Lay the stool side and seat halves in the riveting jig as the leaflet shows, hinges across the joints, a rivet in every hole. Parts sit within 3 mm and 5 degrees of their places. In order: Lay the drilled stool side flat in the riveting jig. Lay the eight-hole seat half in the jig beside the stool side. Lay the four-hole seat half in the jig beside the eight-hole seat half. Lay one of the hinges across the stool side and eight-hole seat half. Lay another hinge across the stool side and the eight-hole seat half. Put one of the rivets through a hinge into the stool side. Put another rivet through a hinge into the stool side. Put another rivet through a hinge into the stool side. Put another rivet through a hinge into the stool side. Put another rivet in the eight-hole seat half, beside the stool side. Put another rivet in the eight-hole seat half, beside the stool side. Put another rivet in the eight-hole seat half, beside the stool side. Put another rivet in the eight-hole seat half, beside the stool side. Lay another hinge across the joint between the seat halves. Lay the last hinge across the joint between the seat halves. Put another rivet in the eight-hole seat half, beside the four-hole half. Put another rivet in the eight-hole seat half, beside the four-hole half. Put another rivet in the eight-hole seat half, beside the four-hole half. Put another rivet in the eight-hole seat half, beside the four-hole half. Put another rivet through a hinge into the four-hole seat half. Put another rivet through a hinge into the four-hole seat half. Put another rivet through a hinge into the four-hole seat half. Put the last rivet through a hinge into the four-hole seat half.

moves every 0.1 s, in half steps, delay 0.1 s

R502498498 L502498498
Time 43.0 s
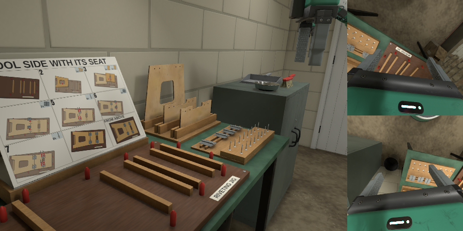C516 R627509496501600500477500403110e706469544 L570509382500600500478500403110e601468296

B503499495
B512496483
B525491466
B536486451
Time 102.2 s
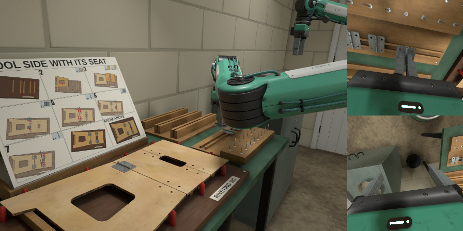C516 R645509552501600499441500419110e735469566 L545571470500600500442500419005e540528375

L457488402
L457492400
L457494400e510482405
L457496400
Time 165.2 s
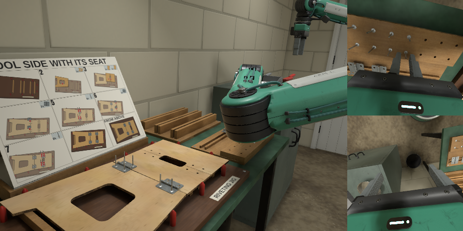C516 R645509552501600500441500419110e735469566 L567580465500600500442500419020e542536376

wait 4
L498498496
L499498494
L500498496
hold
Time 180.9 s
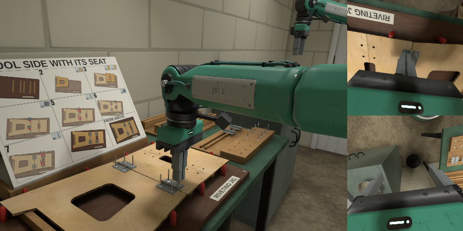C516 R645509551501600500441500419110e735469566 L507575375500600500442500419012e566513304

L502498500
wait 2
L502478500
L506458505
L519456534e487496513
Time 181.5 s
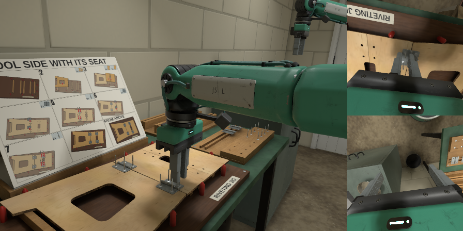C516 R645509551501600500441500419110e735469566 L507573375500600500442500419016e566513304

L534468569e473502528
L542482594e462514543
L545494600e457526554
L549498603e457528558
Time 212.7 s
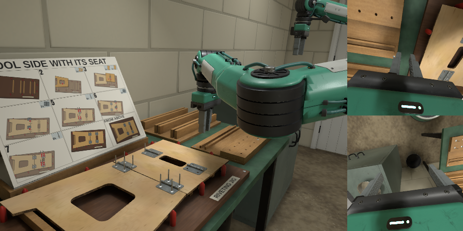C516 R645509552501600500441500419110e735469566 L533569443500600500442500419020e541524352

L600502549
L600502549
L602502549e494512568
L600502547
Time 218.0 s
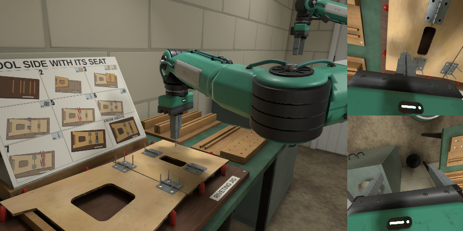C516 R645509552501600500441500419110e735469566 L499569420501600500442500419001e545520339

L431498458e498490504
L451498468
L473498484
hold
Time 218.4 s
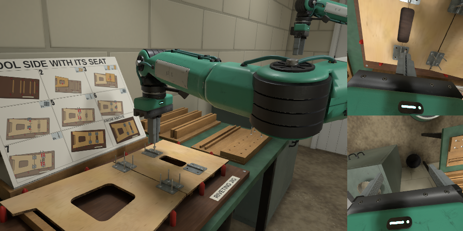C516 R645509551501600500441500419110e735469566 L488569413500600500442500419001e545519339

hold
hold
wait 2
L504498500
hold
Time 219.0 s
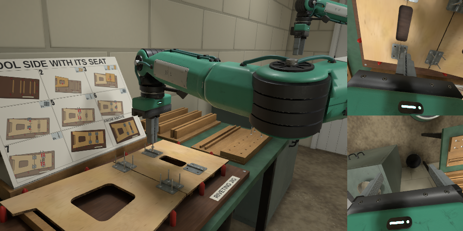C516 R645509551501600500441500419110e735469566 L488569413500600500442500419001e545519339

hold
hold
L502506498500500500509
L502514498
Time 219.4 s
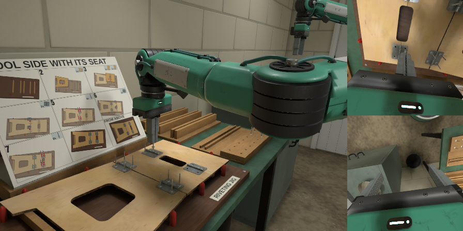C516 R645509552501600500441500419110e735469566 L488569413500600500442500419001e545519339

L502516498500500500509
L502514500500500500509
L502512500500500500509
L502510500500500500509
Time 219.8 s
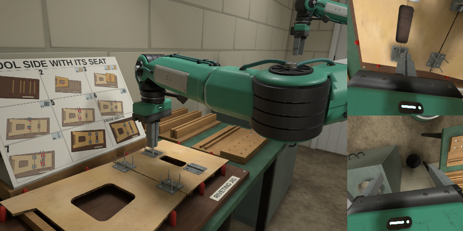C516 R645509552501600500441500419110e735469566 L488573413500600500442500419002e545520339

L502512498502500500509
L502512498
L502508498500500500509
hold
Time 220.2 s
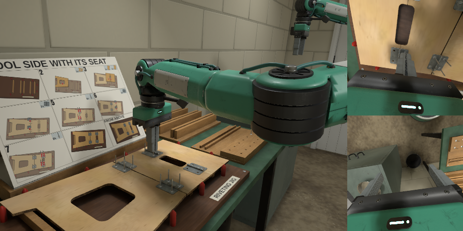C516 R645509551501600500441500419110e735469566 L488575413500600500442500419002e545521339

hold
hold
L502496500500500500514
hold
hold
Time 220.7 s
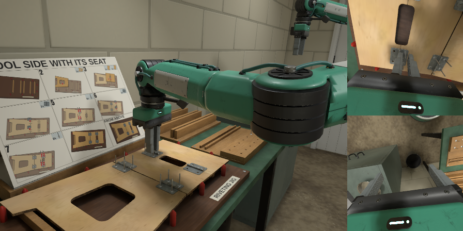C516 R645509551501600500441500419110e735469566 L488575413501600500442500419016e545521339

hold
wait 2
L502478498
L508460503500500502504
L534458523
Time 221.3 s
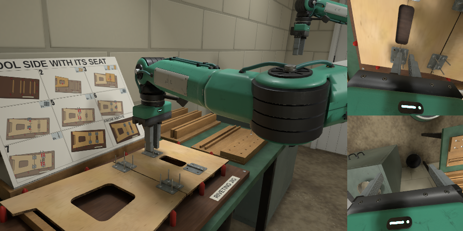C516 R645509551501600500441500419110e735469566 L489572413500600500442500419020e545520339

L564470546500500500500
L583486562e495498514
L589496566
L590500568
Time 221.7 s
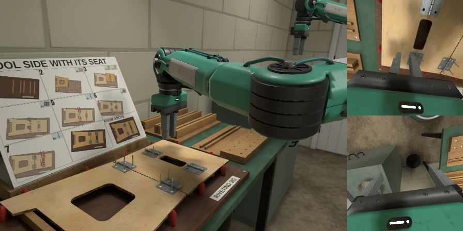C516 R645509552501600500441500419110e735469566 L504568425500600500442500419020e544520341

L592502566
L594504569
L592502566
L592500568e487508553
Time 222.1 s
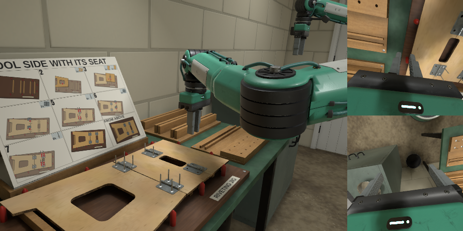C516 R645509552501600500441500419110e735469566 L523569439500600500442500419020e542523349

L591502566
L592502568
L592502566
L591502566
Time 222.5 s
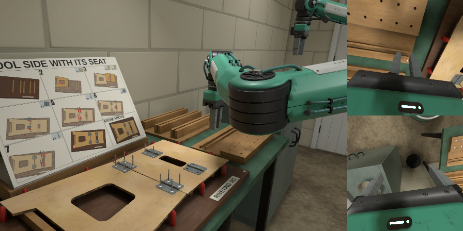C516 R645509552501600500441500419110e735469566 L542569454500600500442500419020e540525362

L591502566
L590502568
L592502568e504510591
L591502566e508508591
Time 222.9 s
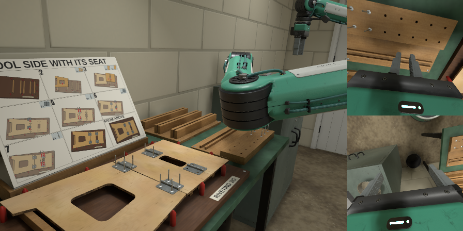C516 R645509552501600500441500419110e735469566 L561570468500600500442500419020e540529379

L585502562e512510587
L572514551e516518574
L553524537e514518551
L532534521
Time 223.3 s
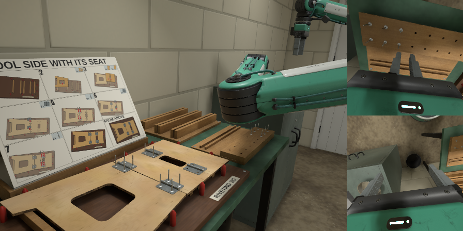C516 R645510552501600499441500419110e735469566 L576573480500600500442500419020e543531394

L515536509
L504532500
L500522498
L500510496
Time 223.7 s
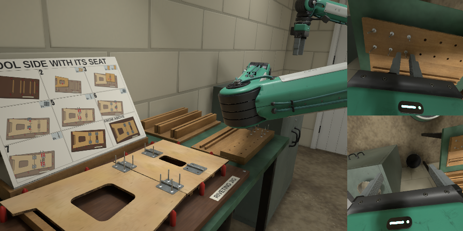C516 R645509552501600500441500419110e735469566 L578580481500600500442500419020e544535395

hold
hold
L500498498
hold
hold
L498498496
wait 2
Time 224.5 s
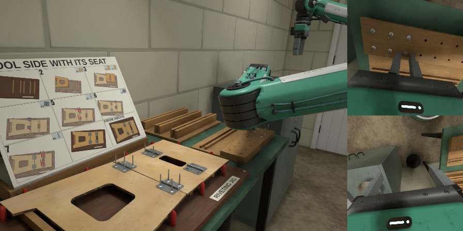C516 R645509552501600499441500419110e735469566 L578580481500600500442500419020e544535395

hold
L500500498500500500480
hold
hold
hold
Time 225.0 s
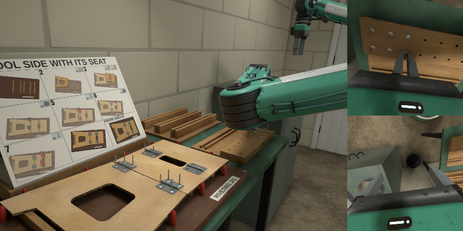C516 R645509552501600500441500419110e735469566 L578580481500600500442500419001e544535395

hold
hold
L502490496
L502480496
L500468498
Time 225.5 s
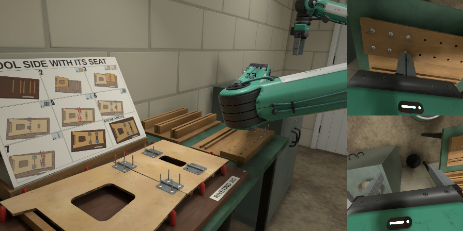C516 R645509552501600499441500419110e735469566 L578579481500600500442500419001e544535395

L497460494
L479452470
L457454442
L441466420
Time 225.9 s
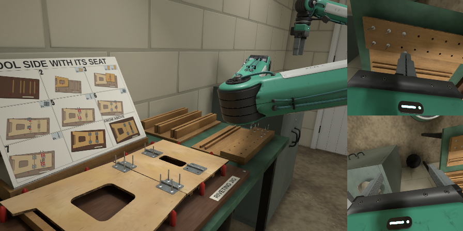C516 R645510552501600499441500419110e735469566 L574570475500600500442500419001e542530389

L436484412
L432494412e493484397
L432498412e499484398
L432498410e505484396
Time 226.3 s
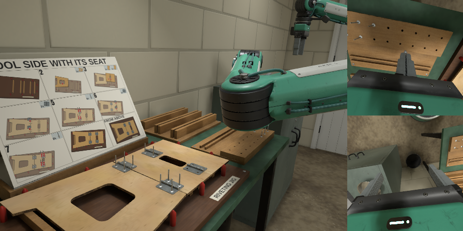C516 R645509552501600500441500419110e735469566 L559568457500600500442500419001e540527368

L434500408e511486399
L432500410e515482401
L432500410
L432500412
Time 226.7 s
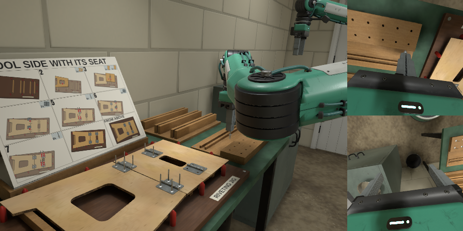C516 R645509552501600500441500419110e735469566 L545568439500600500442500419001e543523346

L434500412
L434500412
L434498410
L432500410
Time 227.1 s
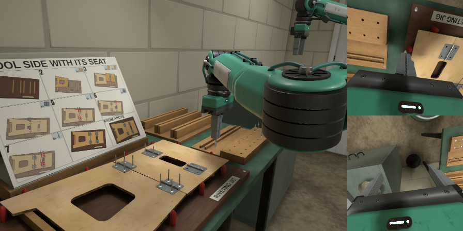C516 R645509552501600500441500419110e735469566 L531568420500600500442500419001e549520329

L432500412
L435498416
L441498420
L452500433e519484470
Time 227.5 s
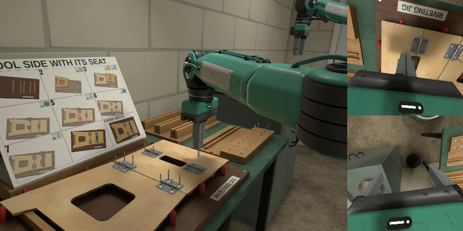C516 R645509551501600500441500419110e735469566 L517568402500600500442500419001e555517318

L466498451
L482498474
L495498492
hold
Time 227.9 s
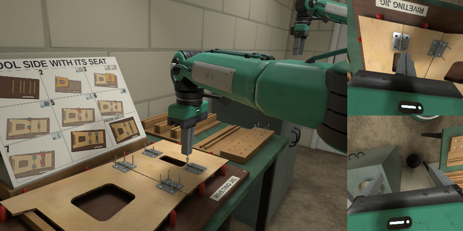C516 R645509551501600500441500419110e735469566 L512569396500600500442500419001e557515315

hold
hold
hold
L504498502
hold
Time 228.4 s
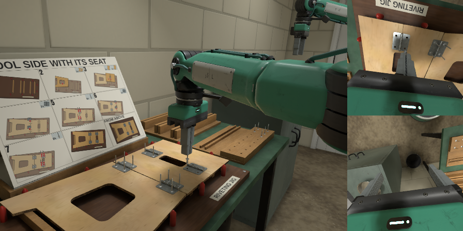C516 R645509551501600500441500419110e735469566 L512569396500600500442500419001e557515315

hold
hold
L502508498500500500509
L502516498
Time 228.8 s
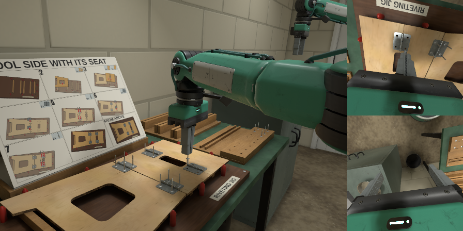C516 R645509551501600500441500419110e735469566 L512569396500600500442500419001e557516315

L502516498500500500509
L502512500500500500509
L502512500500500500509
L502512500500500502509
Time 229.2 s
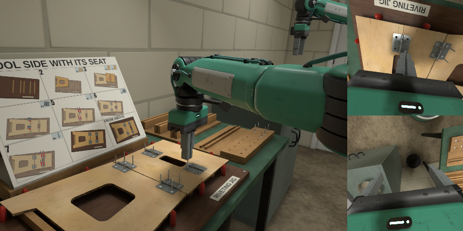C516 R645509551501600500441500419110e735469566 L512573396501600500442500419002e557516315

L500512498500500502509
L502512498
L502508498500500500509
hold
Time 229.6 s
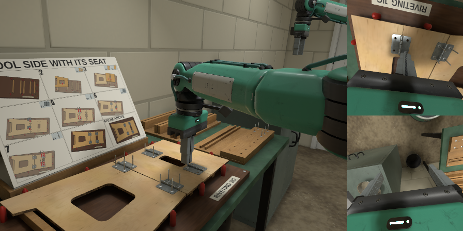C516 R645509551501600500441500419110e735469566 L512575396500600500442500419002e557517315

hold
L502498500500500500514
hold
hold
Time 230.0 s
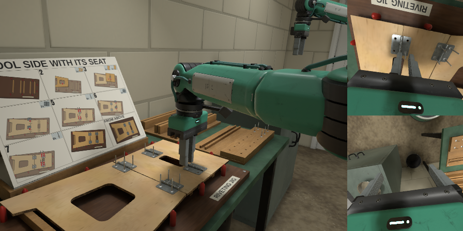C516 R645509551501600500441500419110e735469566 L512575396500600500442500419016e557517315

hold
L502476500
L506458505502500500504
L528458527
L554472553500500500500
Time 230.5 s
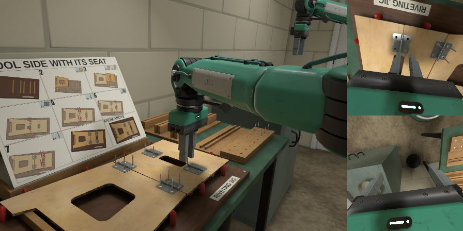C516 R645509551501600500441500419110e735469566 L513570397500600500442500419020e557516315

L570486572
L574496577e472510546
L577500579
L577502579
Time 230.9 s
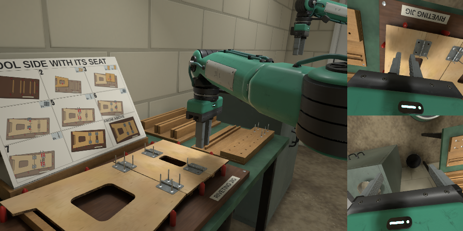C516 R645509552501600500441500419110e735469566 L527568412500600500442500419020e552518324

L579502579
L577502579
L575502579e469516578
L575502579
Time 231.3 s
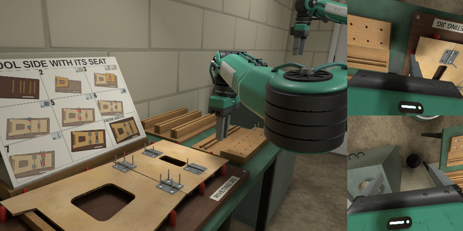C516 R645509552501600500441500419110e735469566 L543569429500600500442500419020e545523339

L577502579
L577502579
L575502577
L575502577
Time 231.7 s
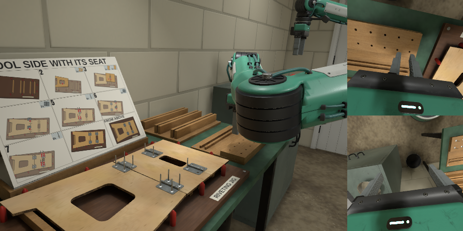C516 R645509552501600500441500419110e735469566 L559570446500600500442500419020e541527358

L575502579
L575502579
L575502577e505510607
L572504573
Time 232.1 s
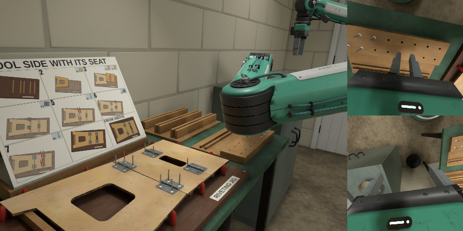C516 R645509552501600500441500419110e735469566 L574570462500600500442500419020e541531380

L561512560
L546526544
L528534527
L511538511
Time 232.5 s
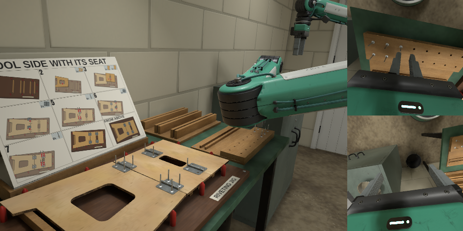C516 R645510552501600500441500419110e735469566 L586574475500600500442500419020e544534394

L502530500
L500520496
L500510498
hold
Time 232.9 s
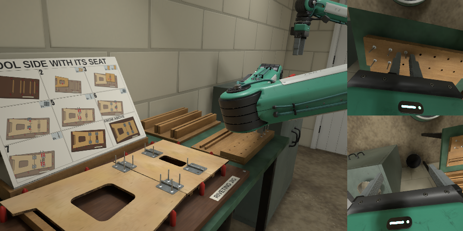C516 R645509552501600500442500419110e735469566 L586580475500600500442500419020e544537393

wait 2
L500498496
hold
L500498496
L501498494
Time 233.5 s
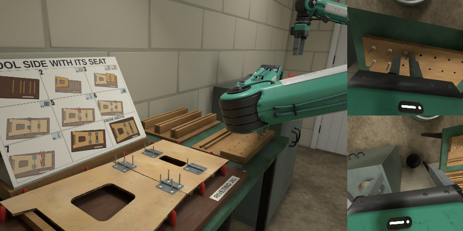C516 R645509552501600500441500419110e735469566 L586580475500600500442500419020e544537393

hold
hold
hold
L500500498500500500480
hold
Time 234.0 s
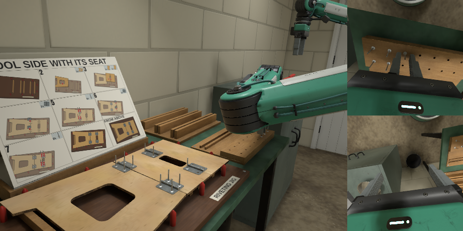C516 R645509552501600500441500419110e735469566 L586580475500600500442500419010e544537393

hold
hold
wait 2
L500490498
L500480498
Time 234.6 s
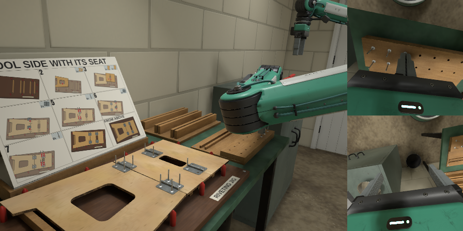C516 R645509552501600500441500419110e735469566 L586580475500600500442500419001e544537393

L500468498
L497460492
L479454470
L457454442
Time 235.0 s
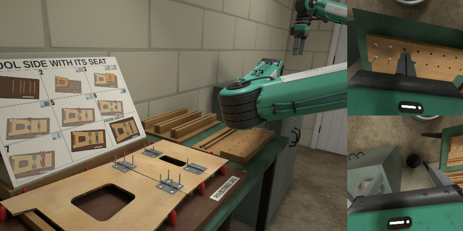C516 R645510552501600499441500419110e735469566 L585572473500600500442500419001e543533391

L439468422e482472408
L433484414e487476394
L432494412
L432498412
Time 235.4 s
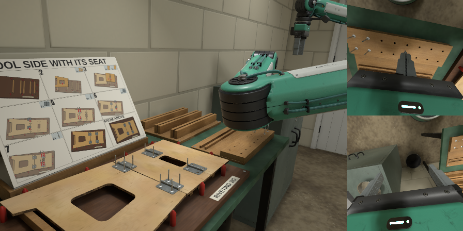C516 R645509552501600500442500419110e735469566 L571568456500600500442500419001e540528370

L430500411
L432500412
L430500409
L430500409
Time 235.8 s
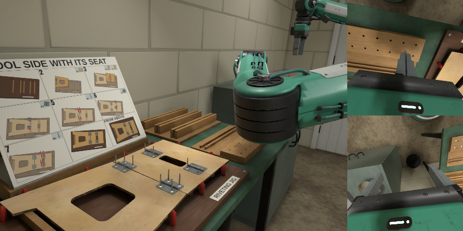C516 R645509552501600499441500419110e735469566 L556568438500600500442500419001e543525346

L432500412
L432498412
L432500412e535472417
L432500412e534468429
